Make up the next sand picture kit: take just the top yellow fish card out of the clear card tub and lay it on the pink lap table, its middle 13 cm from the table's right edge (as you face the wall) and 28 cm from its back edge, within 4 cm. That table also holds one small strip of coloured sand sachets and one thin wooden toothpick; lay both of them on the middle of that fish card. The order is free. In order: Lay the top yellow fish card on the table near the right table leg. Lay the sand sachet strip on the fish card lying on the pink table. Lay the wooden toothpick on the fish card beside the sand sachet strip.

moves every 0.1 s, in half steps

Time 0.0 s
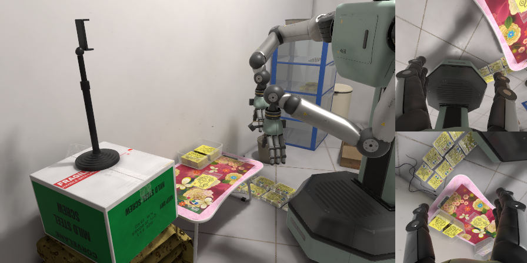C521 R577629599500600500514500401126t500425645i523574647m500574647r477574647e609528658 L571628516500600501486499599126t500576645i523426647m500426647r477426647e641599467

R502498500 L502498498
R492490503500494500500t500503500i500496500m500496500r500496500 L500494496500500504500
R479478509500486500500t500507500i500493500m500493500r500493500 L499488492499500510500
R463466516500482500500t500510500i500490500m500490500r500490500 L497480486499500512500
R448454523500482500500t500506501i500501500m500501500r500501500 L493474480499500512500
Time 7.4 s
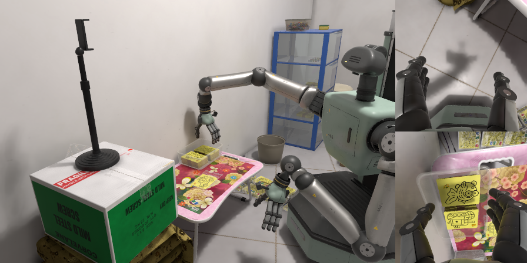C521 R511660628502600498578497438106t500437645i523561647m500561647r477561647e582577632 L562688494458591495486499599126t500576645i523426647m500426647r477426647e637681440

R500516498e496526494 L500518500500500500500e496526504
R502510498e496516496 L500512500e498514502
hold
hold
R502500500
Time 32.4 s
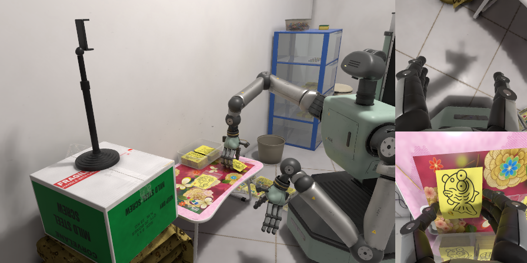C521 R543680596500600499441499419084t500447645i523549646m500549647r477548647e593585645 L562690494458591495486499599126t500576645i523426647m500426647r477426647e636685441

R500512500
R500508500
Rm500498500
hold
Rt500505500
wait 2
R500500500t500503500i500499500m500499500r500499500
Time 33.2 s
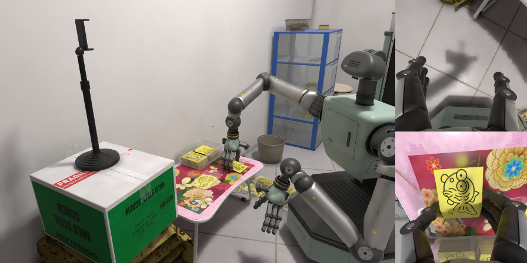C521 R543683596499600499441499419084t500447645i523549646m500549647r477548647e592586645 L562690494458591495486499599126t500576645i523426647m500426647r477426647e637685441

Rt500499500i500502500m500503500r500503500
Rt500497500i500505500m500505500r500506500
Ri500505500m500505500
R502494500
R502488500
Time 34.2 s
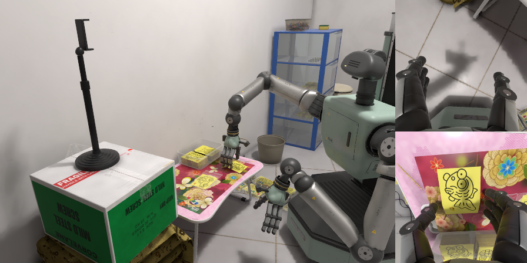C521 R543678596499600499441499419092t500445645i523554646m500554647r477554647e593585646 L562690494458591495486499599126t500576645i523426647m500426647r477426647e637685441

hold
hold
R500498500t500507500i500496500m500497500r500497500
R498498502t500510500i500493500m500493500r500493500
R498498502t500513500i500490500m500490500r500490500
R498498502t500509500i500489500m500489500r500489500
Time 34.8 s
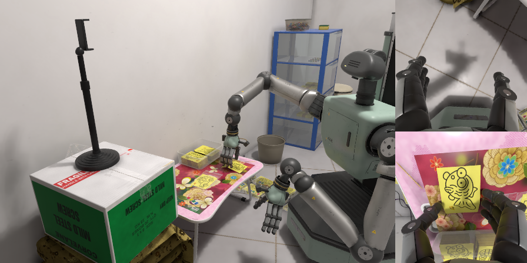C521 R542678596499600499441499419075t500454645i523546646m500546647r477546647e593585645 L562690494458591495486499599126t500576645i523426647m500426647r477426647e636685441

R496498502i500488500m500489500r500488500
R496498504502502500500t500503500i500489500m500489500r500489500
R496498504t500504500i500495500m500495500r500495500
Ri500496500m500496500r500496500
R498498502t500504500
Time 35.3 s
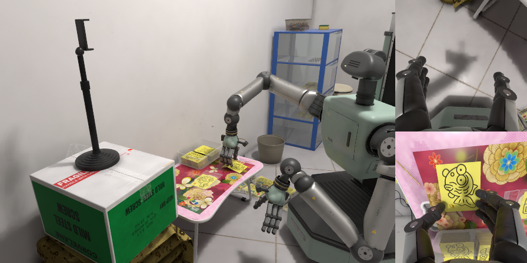C521 R541678597500600500441499420059t500460645i523535646m500536647r477535647e592585645 L562690494458591495486499599126t500576645i523426647m500426647r477426647e637685441

R498500500t500505500m500498500
R500502500t500503500
R502502500t500508499i500495500m500495500r500495500
R502504500t500502500i500499500m500499500r500499500
R500506498i500501500r500501500
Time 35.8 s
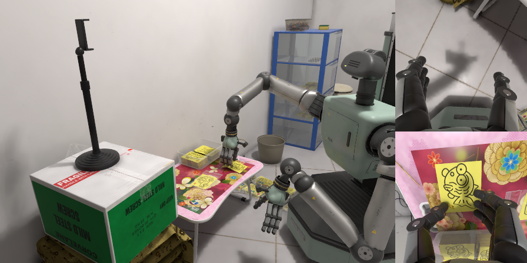C521 R541680597500600500441499420050t500465645i523532647m500533647r477532647e592585645 L562690494458591495486499599126t500576645i523426647m500426647r477426647e637685441

R500506498i500502500r500502500
R500506500
R502508500
R502506500
R500504500
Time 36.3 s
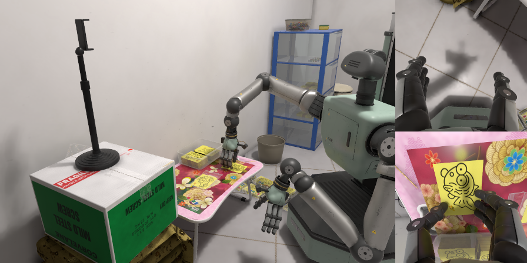C521 R541682597500600500441500420051t500465645i523534646m500534647r477534647e592586645 L562690494458591495486499599126t500576645i523426647m500426647r477426647e637685441

R500504500
R500504498
R502502498
R502502500m500501500
R500504500
R500506500
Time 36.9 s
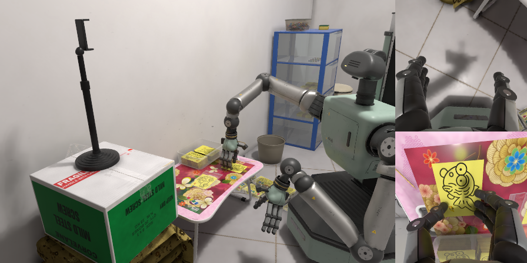C521 R541683597499600500441499420051t500464645i523533646m500533646r477533646e591587645 L562690494458591495486499599126t500576645i523426647m500426647r477426647e637685441

R502508500r500501500
R502510500m500502500
hold
R500498500500500500500
Ri500502501m500503501
Ri500501500
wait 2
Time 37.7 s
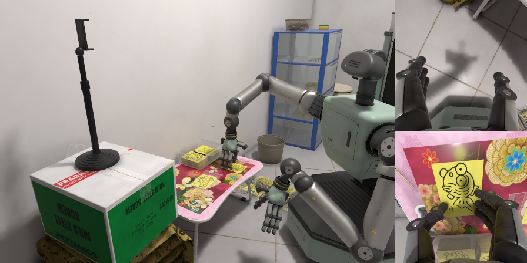C521 R541683597499600499441499420052t500464645i523534646m500534647r477534646e592587645 L562690494458591495486499599126t500576645i523426647m500426647r477426647e636685441

hold
R502494500
R502490500
R500480498
R500472498m500500499
R500466500m500499500
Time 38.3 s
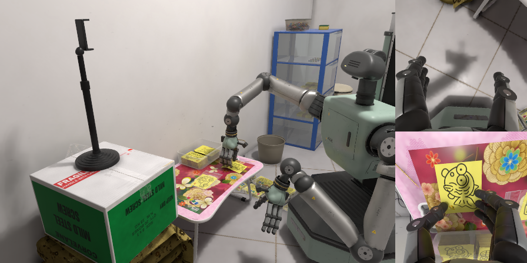C521 R541679597499600499441499420053t500464645i523534646m500535647r477534646e592586645 L562690494458591495486499599126t500576645i523426647m500426647r477426647e636685441

R500466500
R500468500
R502474500
R502486500
hold
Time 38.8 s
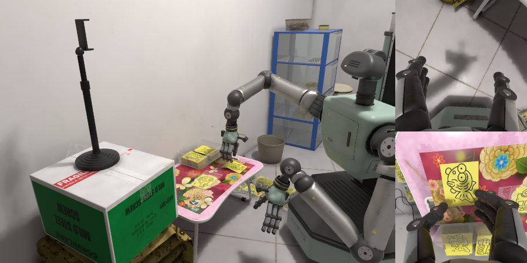C521 R541672597499600499441499420052t500464645i523534646m500534647r477534646e594584646 L562690494458591495486499599126t500576645i523426647m500426647r477426647e636685441

hold
Rt500498501i500503501m500502500r500504501
Rt500488503i500517502m500511502r500516502
Rt500477504i500539500m500526503r500545496
Rt500467500i500555488m500532500r500550491
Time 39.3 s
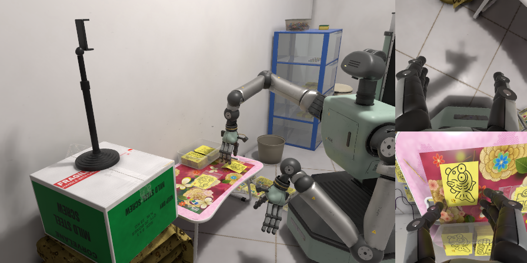C521 R541673597499600499441499420083t500450649i523561649m500551650r477562648e593584646 L562690494458591495486499599126t500576645i523426647m500426647r477426647e636685441

Rt500469497i500550481m500529497r500549482
Rt500480497i500526487r500526487
Rt500489497i500512491r500513491
Rt500495498i500507494r500507494
Rt500498499
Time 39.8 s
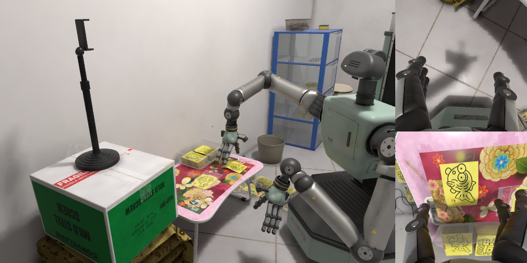C521 R541673597499600499441499420126t500426645i523600631m500574646r477600631e593584646 L562690494458591495486499599126t500576645i523426647m500426647r477426647e636685441

R495496492t500502499i500504497m500496500r500504497
R484496475502504502500t500506500m500493500
R473498456502506502500t500509500m500490500
R462498441502508502500t500510500m500490500e453482449
R452498433502508504500t500510500m500489500e448480436
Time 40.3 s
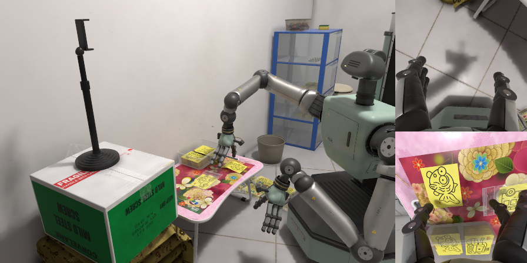C521 R535672588498600500437499422112t500434645i523603629m500563647r477603629e586581638 L562690494458591494486499599126t500576645i523426647m500426647r477426647e636685441

R447498424502506504500t500508500m500489500
R445500420502506504500t500506500m500489500
R445498418500506504500t500506499m500489500
R447498420500506504500t500506499m500489497
R443498418502506504500t500507499m500488492
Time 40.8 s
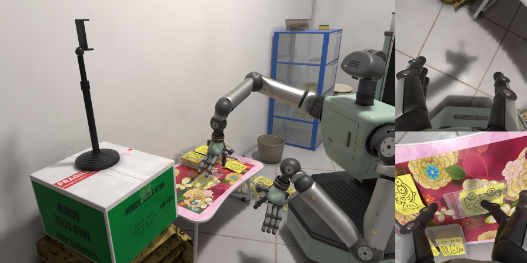C521 R519673564495600502432498427082t500445645i523603629m500544645r477603629e572580616 L562690494458591494486499599126t500576645i523426647m500426647r477426647e636685441

R443498418502506504500t500508500m500489489e460502403
R445500420500508504500t500509499m500490487e467506402
R445502418500508504500t500510496m500490491e471514398
R445506420502506504500t500510493m500490495e477518392
R445508420502506504500t500509490m500497498
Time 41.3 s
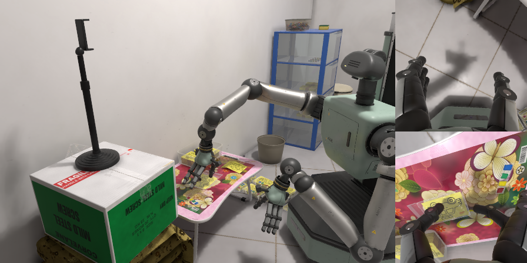C521 R503674541493600504428497431052t500458641i523603629m500528631r477603629e564582588 L562690494458591495486499599126t500576645i523426647m500426647r477426647e636685441

R445512420502506504500t500509487m500497499
R449516424502506504500t500510490m500497500
R454514435502506504500t500509494
R461510447500508504500t500508498e520546385
R471506460500508506500t500497504m500497499e522542413
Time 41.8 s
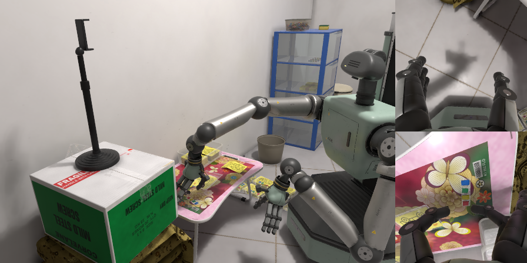C521 R491678523491599505423497436035t500472628i523603629m500524631r477603629e565594553 L562690494458591495486499599126t500576645i523426647m500426647r477426647e636685441

R481498479t500505499i500496504m500487495r500496504
R493500491t500503500i500500501m500499500r500500501
Rm500503501
Rr500501499
Ri500501499
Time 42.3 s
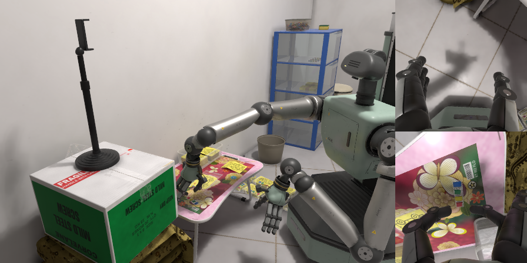C521 R489678521490599505423496437032t500474629i523601631m500523630r477601631e567598547 L562690494458591495486499599126t500576645i523426647m500426647r477426647e636685441

Rr500502498
Ri500502498
R504498502
R504498504
hold
hold
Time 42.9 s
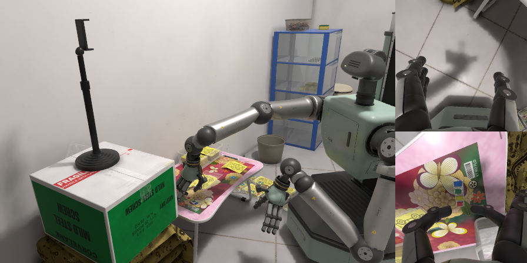C521 R490678521490599505423496437032t500474629i523601631m500524630r477601631e567598547 L562690494458591495486499599126t500576645i523426647m500426647r477426647e636685441

R502498500
R502500500
R508514497498500498500
R512526495496500496500
R510534497496500496500
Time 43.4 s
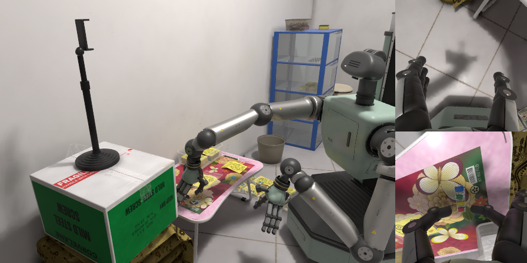C521 R491682521492600504423496437032t500474629i523601631m500524630r477601631e567599547 L562690494458591495486499599126t500576645i523426647m500426647r477426647e636685441

R504530498496500496500
R502520498496500498500
R502504500
hold
hold
hold
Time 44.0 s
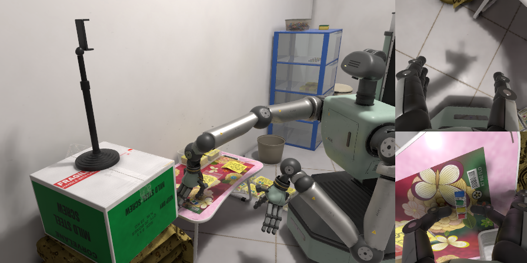C521 R491686520494600502422496437032t500474629i523601631m500524630r477601631e567603547 L562690494458591495486499599126t500576645i523426647m500426647r477426647e636685441

R502502500
R502506500
R502506500
R502506502
R502506502
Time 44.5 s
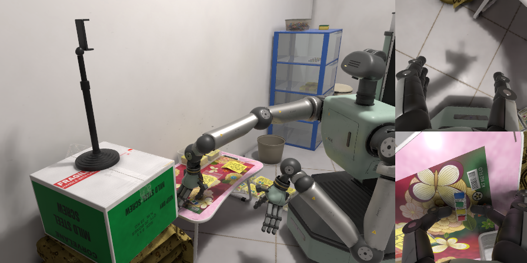C521 R491687520493600502422496437032t500474629i523601631m500524630r477601631e567604547 L562690494458591495486499599126t500576645i523426647m500426647r477426647e636685441

R502498500
R502496500
hold
R502498502
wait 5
Rt500504500i500502498m500497500r500502498
Rt500507500m500493500
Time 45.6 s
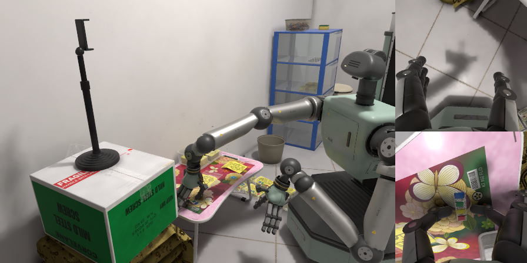C521 R491687520493600502422496437029t500476629i523601631m500523630r477601631e567604547 L562690494458591495486499599126t500576645i523426647m500426647r477426647e636685441

Rt500510500m500490500
Rt500500499i500502498m500499499r500502498
Rt500500499i500499500m500498499r500499500
Rt500499500i500502498m500498500r500503498
Rt500503500m500496501
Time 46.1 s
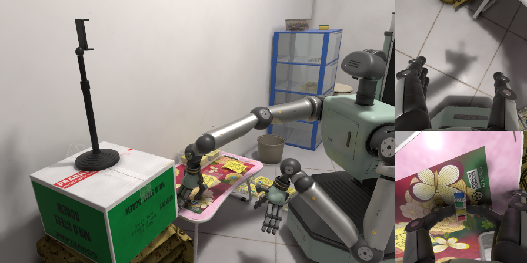C521 R491687520493600502422496437020t500480629i523598633m500517630r477598633e567604547 L562690494458591495486499599126t500576645i523426647m500426647r477426647e636685441

Rt500504500m500496501
Rt500505500
Rt500502500m500499500
Rt500501499i500502498m500497498r500500499
Rt500501499i500500499m500496498r500498502
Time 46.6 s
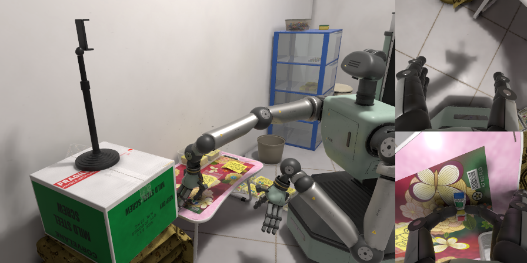C521 R491687520493600502422496437012t500484629i523599632m500513630r477601631e567604547 L562690494458591495486499599126t500576645i523426647m500426647r477426647e636685441

Ri500499501r500497502
Ri500499501r500498501
Rt500501500r500499501
R502492502
R502486502t500502500i500499501m500498500r500502498
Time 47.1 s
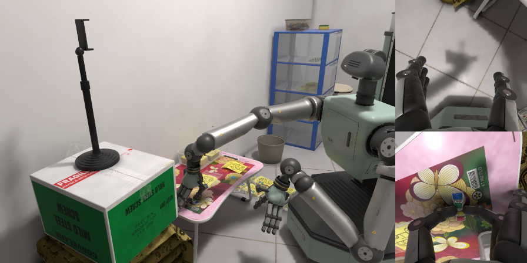C521 R491687520493600502422496437008t500484628i523597634m500510629r477595636e567603547 L562690494458591495486499599126t500576645i523426647m500426647r477426647e636685441

R504480500r500501499
R504476500
R502472502r500498501
R502478502i500501499
R502488500m500500501r500499501
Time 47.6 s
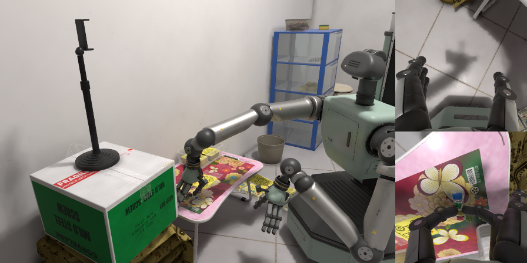C521 R491681520493600502422496437006t500486629i523596635m500509629r477594636e567600548 L562690494458591495486499599126t500576645i523426647m500426647r477426647e636685441

Ri500502498r500502499
Ri500504497r500503498
Rr500503498
R509500511i500505496r500503497
R518496525502496500500r500503497e482462559
